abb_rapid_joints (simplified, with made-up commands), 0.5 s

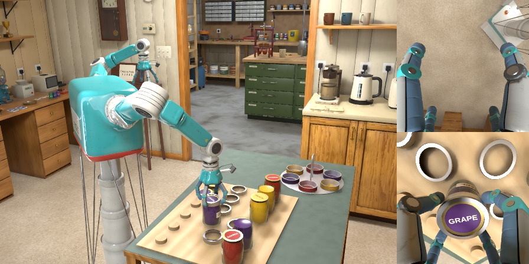R joints 32 116 -72 118 98 -46 153, 245 -562 947, 0 0 -100, -79 -61 0, 73, tips 0 -43 122, 43 0 123, 0 44 123, -43 0 123. L joints 47 92 -16 111 -73 114 -52, 345 439 1205, 0 0 -100, 0 -100 0, 126, tips 0 73 123, 73 0 123, 0 -73 123, -73 0 123. Torso joints 523. Base. Camera -334 -1674 1645, 41 85 -33, 90 -44 -3
T_ROB_R: MoveAbsJ [32.3,115.8,-71.6,117.8,98.2,-46.2,153.4], v10, fine, tool0;
T_ROB_R: g_MoveTo 72.8;
T_ROB_R: Set_thumb [0.0,-42.6,122.4];
T_ROB_R: Set_index [43.1,0.0,122.8];
T_ROB_R: Set_middle [0.0,43.6,122.6];
T_ROB_R: Set_ring [-42.9,0.0,122.8];
T_ROB_L: MoveAbsJ [47.0,91.5,-15.6,111.5,-72.6,113.8,-51.7], v10, fine, tool0;
T_ROB_L: g_MoveTo 126.1;
T_ROB_L: Set_thumb [0.0,72.7,123.1];
T_ROB_L: Set_index [72.8,0.0,123.1];
T_ROB_L: Set_middle [0.0,-72.8,123.1];
T_ROB_L: Set_ring [-72.8,0.0,123.1];
Set_torso [523.0];
Set_base [0.0,0.0,0.0];

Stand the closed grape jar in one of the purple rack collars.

T_ROB_R: MoveAbsJ [31.7,115.9,-71.1,117.6,98.7,-46.3,95.6], v10, fine, tool0;
T_ROB_R: g_MoveTo 80.3;
T_ROB_R: Set_thumb [0.0,-46.7,122.5];
T_ROB_R: Set_index [46.4,0.0,122.8];
T_ROB_R: Set_middle [0.0,46.6,122.6];
T_ROB_R: Set_ring [-45.9,0.0,122.8];
T_ROB_L: MoveAbsJ [46.9,91.5,-15.6,111.5,-72.6,113.8,-51.8], v10, fine, tool0;
